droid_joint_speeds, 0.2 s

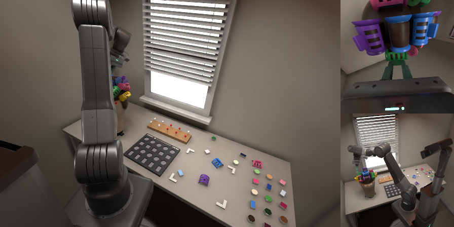R joints -26 42 53 29 96 135, 539 292 322, -38 35 -85, -85 22 48, 23. Torso joints 432. Base. Camera -203 -259 672, 81 19 -56, 26 -96 6

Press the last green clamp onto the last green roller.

[-0.01, 0.00, -0.01, 0.00, -0.01, -0.01, 0.68, 0.002, 0.000, 0.000, 0.00]
